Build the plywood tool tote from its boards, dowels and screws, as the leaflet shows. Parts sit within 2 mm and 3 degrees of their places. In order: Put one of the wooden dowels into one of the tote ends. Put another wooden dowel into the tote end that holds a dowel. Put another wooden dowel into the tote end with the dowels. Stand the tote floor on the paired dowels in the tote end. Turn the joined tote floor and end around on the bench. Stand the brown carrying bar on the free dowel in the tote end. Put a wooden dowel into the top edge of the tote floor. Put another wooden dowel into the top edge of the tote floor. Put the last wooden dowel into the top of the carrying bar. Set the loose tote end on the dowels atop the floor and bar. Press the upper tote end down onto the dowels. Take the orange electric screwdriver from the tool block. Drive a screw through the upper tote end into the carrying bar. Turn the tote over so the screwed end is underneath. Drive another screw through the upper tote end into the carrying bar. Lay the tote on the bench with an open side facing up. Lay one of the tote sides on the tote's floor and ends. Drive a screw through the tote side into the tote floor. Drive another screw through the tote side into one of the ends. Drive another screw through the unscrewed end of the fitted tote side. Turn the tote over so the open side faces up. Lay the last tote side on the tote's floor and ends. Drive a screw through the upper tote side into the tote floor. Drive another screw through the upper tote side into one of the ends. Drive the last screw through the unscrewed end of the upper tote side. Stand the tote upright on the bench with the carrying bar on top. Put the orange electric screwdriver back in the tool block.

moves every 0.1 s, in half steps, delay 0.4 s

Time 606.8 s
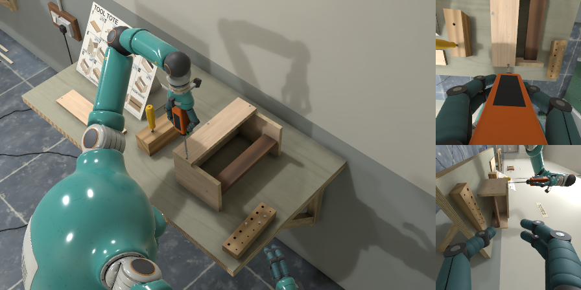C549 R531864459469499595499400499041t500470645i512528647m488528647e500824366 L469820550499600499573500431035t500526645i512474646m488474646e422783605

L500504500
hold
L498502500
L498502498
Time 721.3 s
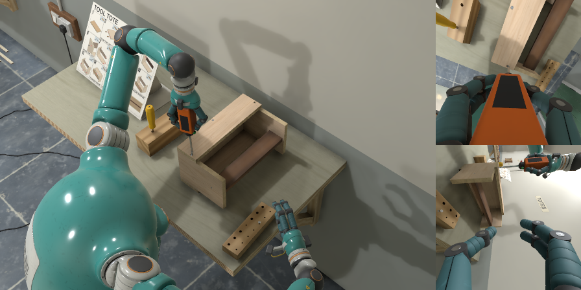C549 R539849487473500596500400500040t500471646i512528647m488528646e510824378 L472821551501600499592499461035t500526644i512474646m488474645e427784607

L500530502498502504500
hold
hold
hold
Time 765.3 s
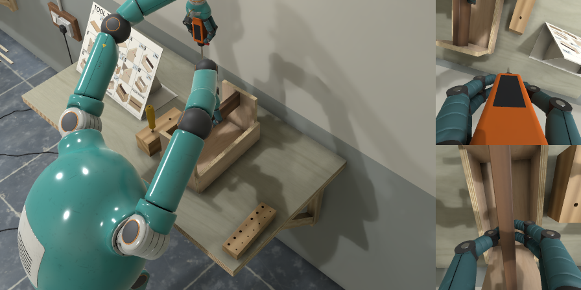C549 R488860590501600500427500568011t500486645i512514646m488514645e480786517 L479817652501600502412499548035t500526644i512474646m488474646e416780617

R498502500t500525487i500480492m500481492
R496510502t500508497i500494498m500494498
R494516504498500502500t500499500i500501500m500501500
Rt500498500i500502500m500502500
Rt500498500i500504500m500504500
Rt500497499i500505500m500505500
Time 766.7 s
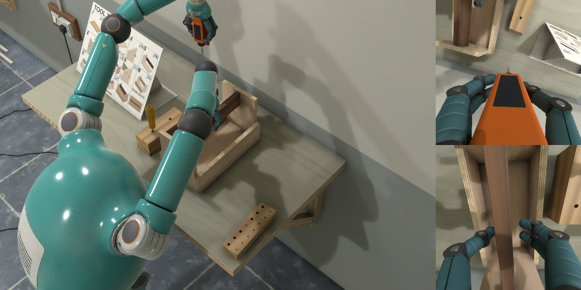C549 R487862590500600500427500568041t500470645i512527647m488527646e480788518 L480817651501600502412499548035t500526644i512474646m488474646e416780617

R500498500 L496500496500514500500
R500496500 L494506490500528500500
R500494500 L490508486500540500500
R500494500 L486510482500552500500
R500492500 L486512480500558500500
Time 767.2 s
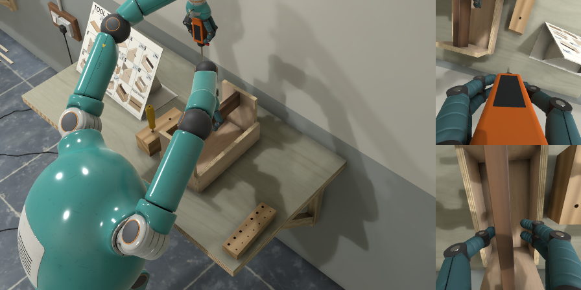C549 R487862590500600500427500568040t500471645i512528647m488528647e480788518 L479817651501600502414499551035t500526644i512474646m488474646e415780617

R500490500 L486514480500560500500
R500488500 L486514480500562500500
R498488498 L486514480500562500500
R498486498 L486514480500562500500
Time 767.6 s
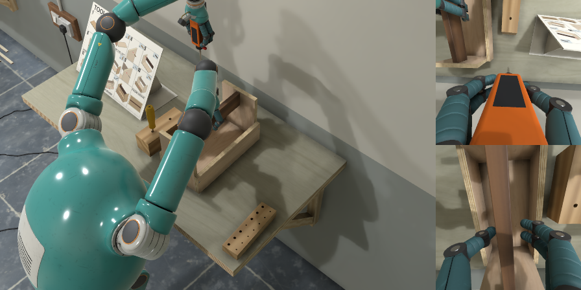C549 R487861591500600500427500568040t500471645i512528647m488528647e480787518 L477820648501600502435499576035t500526644i512474646m488474646e409781620

R500484500 L486514478500562500500
R500482500 L486514480500560500500e474506507
R500482500 L486514480500560500500e476504505
R500480500 L486512480500562500500e478506506
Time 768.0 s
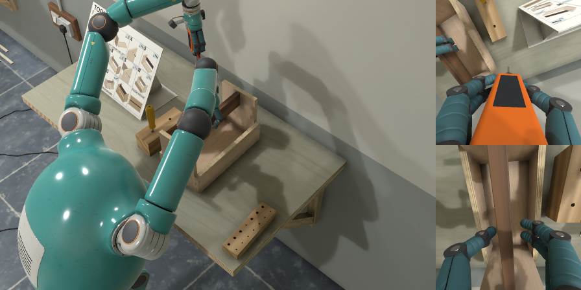C549 R487859590500600500427500568040t500471645i512528647m488528647e479786518 L474823644502600501476499597035t500526644i512474646m488474646e403783623

R500480500 L486512480500562500500e478508506
R500480498 L486514480500562500500
R502484494 L486516478500562500500
R502480492 L486512478500562500500
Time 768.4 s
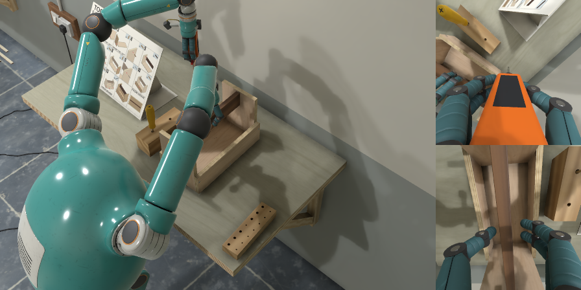C549 R487855590500600500427500568040t500471645i512528647m488528647e479785517 L471827639502600500521499598035t500526644i512474646m488474646e398785624

R504484490 L486514480500560500500
R504486488 L486514480500562500500
R506488484 L486514480500562500500
R506490482 L486514480500562500500
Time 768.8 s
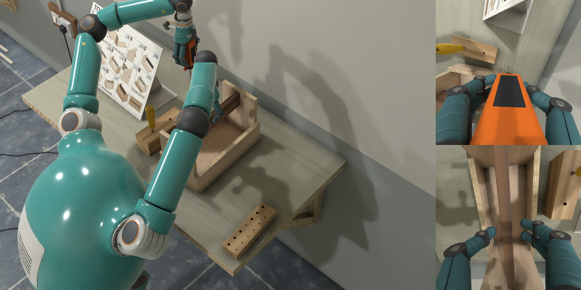C549 R488851590500600500427500568040t500471645i512528647m488528647e479783516 L468830635502600499563499578035t500526644i512474646m488474646e393787626

R508492480 L486514480500562500500e486504502
R508492478 L488514480500562500500e486500500
R509492476 L488514478500562500500
R507496476 L486514480500562502500
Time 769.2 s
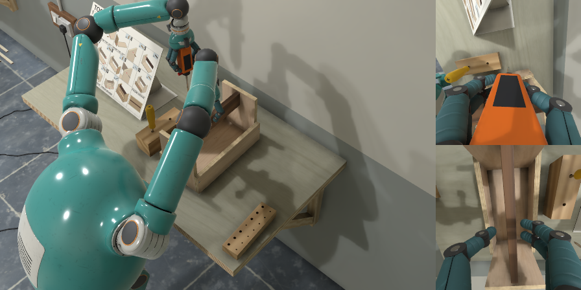C549 R488848587499600500427500568040t500471645i512528647m488528647e480780513 L465833631501600498591499542035t500526644i512474646m488474646e390790627

R507498476e520490478 L486514480500560500500
R508496478e524492478 L486514480500562500500
R508498480e518492480 L486512480500562500500
R508498482 L486512480500560500500
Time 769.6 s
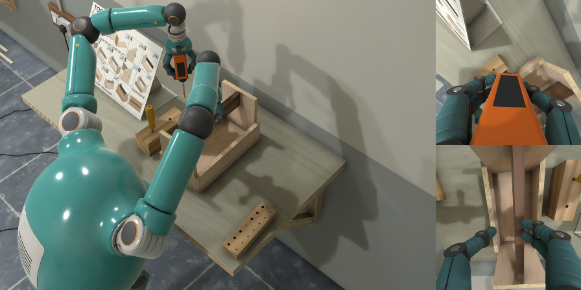C549 R490846582499600500427500568040t500471645i512528647m488528647e482776509 L462837626501600498600499497035t500526644i512474646m488474646e387791628

R506502482 L488520482500554500500
R506500486 L492522484500544500500
R506500488 L494524490500532500500
R504500490 L494524494500520500500
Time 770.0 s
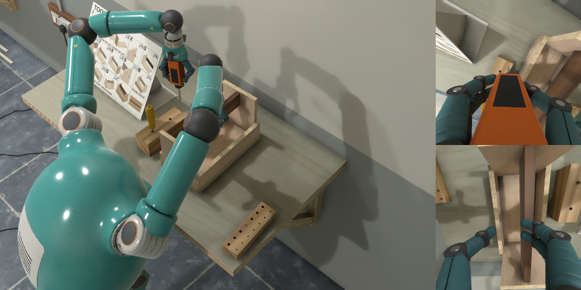C549 R492846577499600500427500568040t500471645i512528647m488528647e486774504 L459840622499600498588499452035t500526644i512474646m488474646e385792629

R502498494500500498500 L498518496
L500512498
R500500498 L500506500
hold
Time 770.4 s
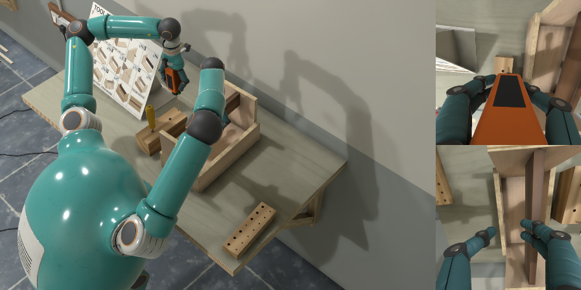C549 R493846574499600500427500568040t500471645i512528647m488528647e487772502 L457846620499600498570499429035t500526644i512474646m488474646e383794629

hold
hold
hold
hold
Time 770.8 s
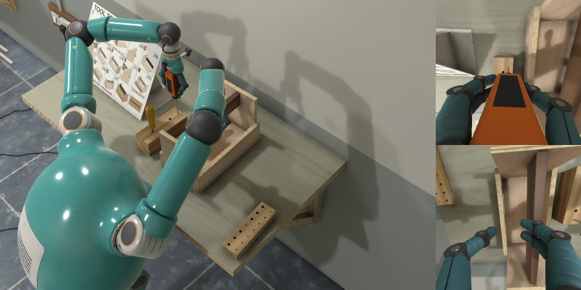C549 R493846574500600500427500568040t500471645i512528647m488528647e487772501 L456848619499600498569499427035t500526644i512474646m488474646e383795629

hold
L500496500
L500494500
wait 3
L498498498
L496500498
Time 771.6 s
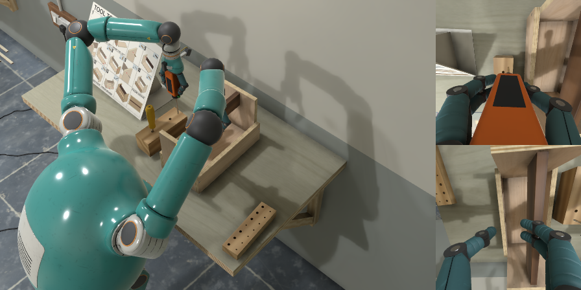C549 R493846574500600500427500568040t500471645i512528647m488528647e487772501 L456848619499600498569499428035t500526644i512474646m488474646e383795629

L492500498
L490502498
L488502498
L486504498
L484504496
L484504496
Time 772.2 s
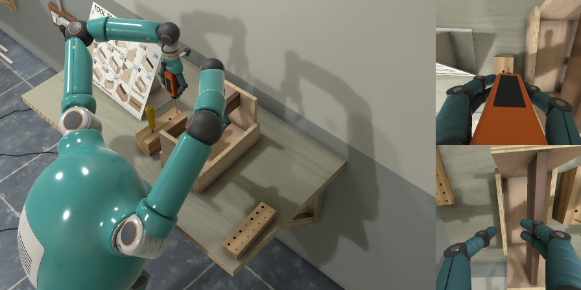C549 R493846574500600500427500568040t500471645i512528647m488528647e487772501 L455848619499600498569499427035t500526644i512474646m488474646e382795629

L484502496502498502500
L484504496
L488506498500500500500
L492510498
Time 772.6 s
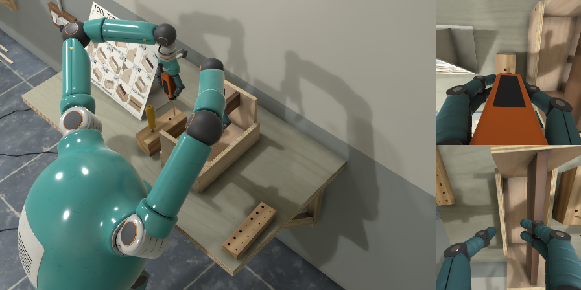C549 R493846574500600500427500568040t500471645i512528647m488528647e487772501 L452849618499600498569499427035t500526644i512474646m488474646e378796629

L496512500
L498516500
L500520500
L500524500
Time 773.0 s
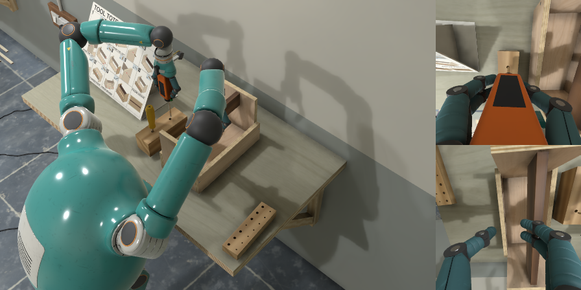C549 R493846574500600500427500568040t500471645i512528647m488528647e487772501 L449851618499600499569500428035t500526644i512474646m488474646e376797629

L500528500
L500538500
L500552500t500464482i500529489m500529490
L500554504
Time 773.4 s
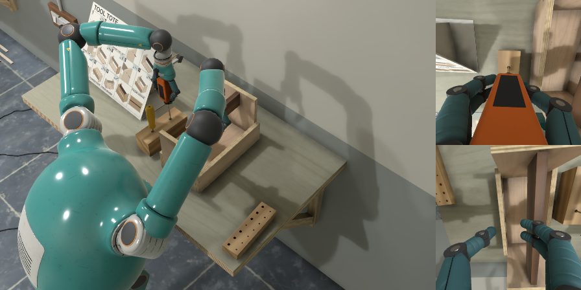C549 R493846574500600500427500568040t500471645i512528647m488528647e487772501 L449855618499600499569500428035t500526644i512474646m488474646e376798630

L500528502
L500518498e502494498
L500514500e502494498
L502508500
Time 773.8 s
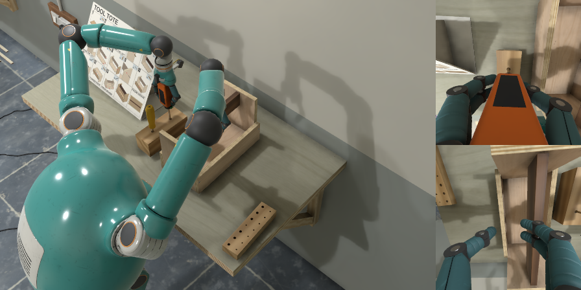C549 R493846574500600500427500568040t500471645i512528647m488528647e487772501 L449863618498600499569500428035t500526644i512474646m488474646e376800630

hold
L500498500
hold
hold
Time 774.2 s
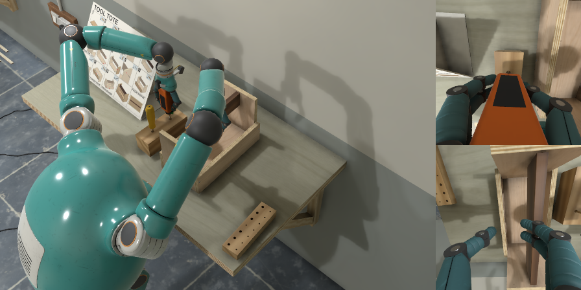C549 R493846574500600500427500568040t500471645i512528647m488528647e487772501 L449867618498600498569500428035t500526644i512474646m488474646e376799630

L500500500t500471488i500522493m500522493
Lt500490497i500508498m500508498
Lt500501500i500499500m500499500
Lt500502500i500498500m500498500
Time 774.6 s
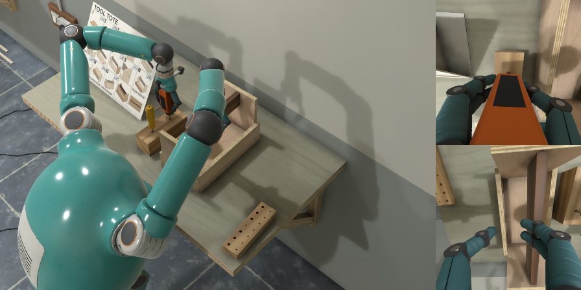C549 R493846574500600500427500568040t500471645i512528647m488528647e487772501 L449867618498600499569500428035t500526644i512474646m488474646e376799630

Lt500502500i500497500m500497500
Lt500503500i500496500m500496500
Lt500513500i500488500m500488500
Li500488500m500488500
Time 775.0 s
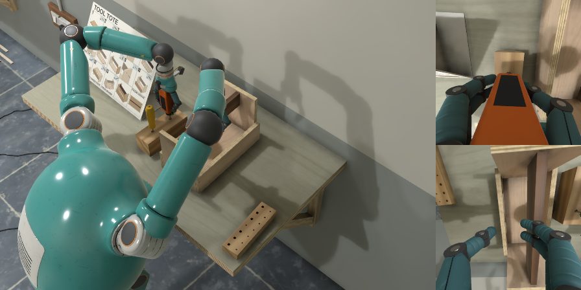C549 R493846574500600500427500568040t500471645i512528647m488528647e487772501 L449867618498600499569500428040t500529645i512472646m488472646e376799630

hold
Lt500504500
hold
hold
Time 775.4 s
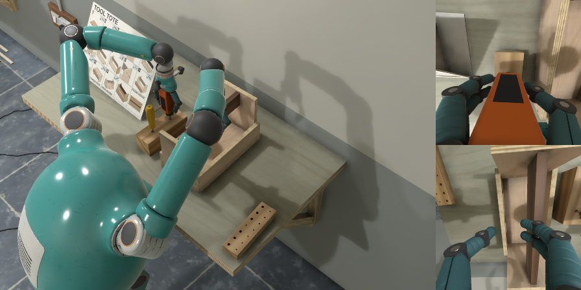C549 R493846574500600500427500568040t500471645i512528647m488528647e487772501 L449867618499600499569500428059t500539645i512463646m488463646e376799630

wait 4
L500498500
L500492500
L500484500
L500470500
L500458500
L500446500
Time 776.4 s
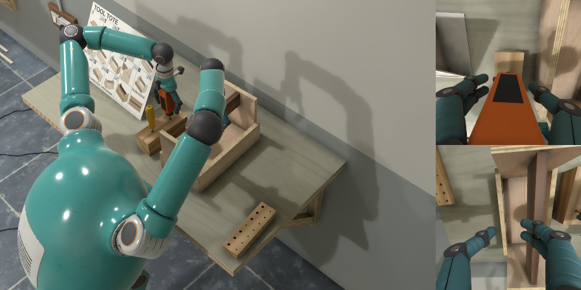C549 R493846574500600500427500568040t500471645i512528647m488528647e487772501 L449867618498600499569500428067t500543645i512459646m488459646e376799630

L502436500
L500432500
L500432500
L500440500
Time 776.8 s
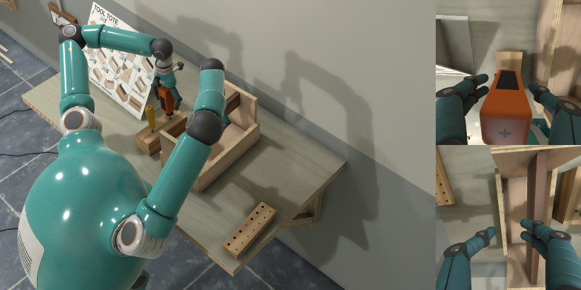C549 R493846574500600500427500568040t500471645i512528647m488528647e487772501 L449860618499600499569500428067t500543645i512459646m488459646e376798630

L500450500
L500466500
L500478500
hold
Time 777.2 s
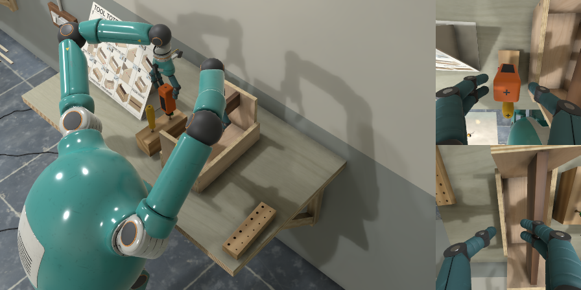C549 R493846574500600500427500568040t500471645i512528647m488528647e487772501 L449845618499600499569500428067t500543645i512459646m488459646e376795629

L500498500
hold
hold
hold
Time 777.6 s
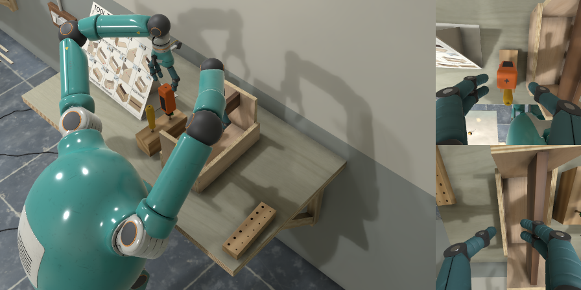C549 R493846574500600500427500568040t500471645i512528647m488528647e487772501 L449838618499600499569500428067t500543645i512459646m488459646e377794629

R500494494 L500494500
R500486488e512496484 L500484500
R501472476e519490472 L500466500e504486496
R501462466e515480462 L500454498
R499454462e511476458 L500448498
R499460462e519486460 L498452500
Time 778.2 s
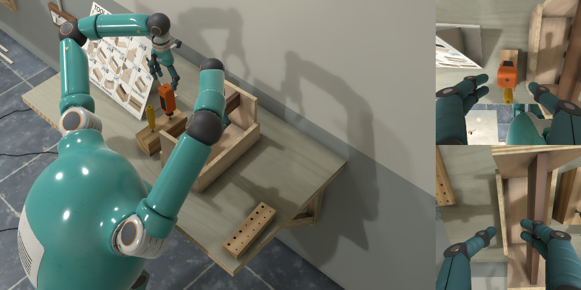C549 R493845573500600500427500568040t500471645i512528647m488528647e488771500 L449837618499600499569500428067t500543645i512459646m488459646e377794628

R501468472e515492470 L498462500
R502480484 L500476500
R500492492
L500496500
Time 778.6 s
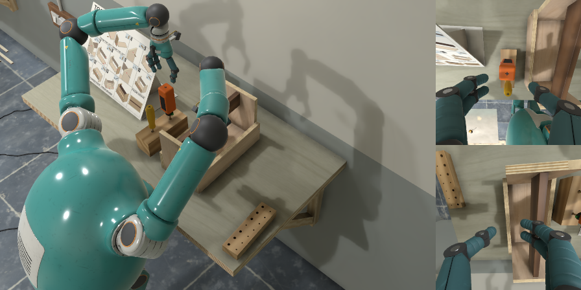C549 R493836565500600500427500568040t500471645i512528647m488528647e492767491 L449826618499600499569500428067t500543645i512459646m488459646e379791627

hold
hold
hold
hold
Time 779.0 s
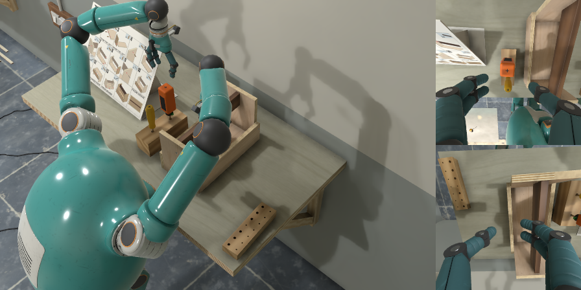C549 R493833563500600500427500568040t500471645i512528647m488528647e492767489 L449823618499600499569500428067t500543645i512459646m488459646e380790627

R500500502
hold
hold
hold
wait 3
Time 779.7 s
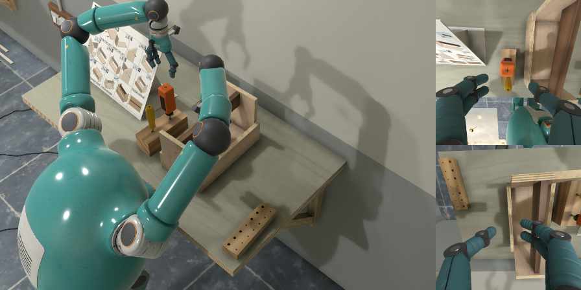C549 R493833563500600500427500568040t500471645i512528647m488528647e492767489 L449823618498600499569500428067t500543645i512459646m488459646e380790627

hold
hold
hold
hold
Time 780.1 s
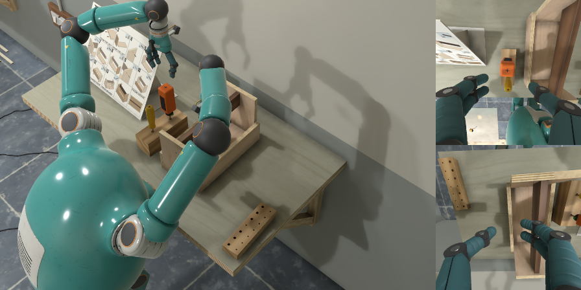C549 R493833563500600500427500568040t500471645i512528647m488528647e492767489 L449823618498600499569500428067t500543645i512459646m488459646e380790627

hold
hold
hold
hold
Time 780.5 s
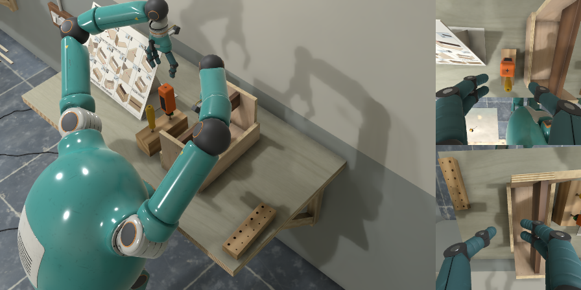C549 R493833563500600500427500568040t500471645i512528647m488528647e492767489 L449823618498600499569500428067t500543645i512459646m488459646e380790627

done
